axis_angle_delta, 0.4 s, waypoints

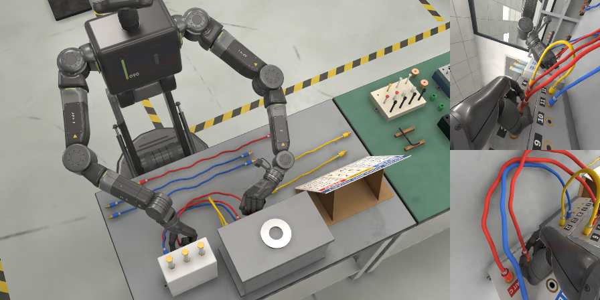R 665 -113 60, 68 -34 -65, -5 86 -50, 4, tips 20 33 106, 18 59 108, 6 45 62, -10 43 56, -22 42 51. L 663 147 131, 66 -44 -61, 1 82 -57, 4, tips 19 -33 106, 19 -59 107, 7 -45 63, -10 -43 56, -22 -42 51. Base. Camera 1213 -183 1745, -45 19 -87, 41 91 -1

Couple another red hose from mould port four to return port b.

right position: 0.1 -0.2 0.1; rotation: 0.08 -0.77 -0.63 0.2; gripper: 0.0; thumb: 0.0 0.3 -0.2; index: 0.1 -0.3 -0.1; middle: 0.0 -0.1 0.1; ring: 0.0 0.0 0.0; little: 0.1 -0.1 0.0
left position: 0.1 0.2 0.0; rotation: 0.11 -0.41 0.91 0.6; gripper: 0.0; thumb: 0.0 -0.2 -0.1; index: 0.1 0.3 -0.1; middle: 0.0 0.1 0.0; ring: 0.0 0.0 0.0; little: 0.1 0.0 0.0
base: 0.0 0.0 0.0
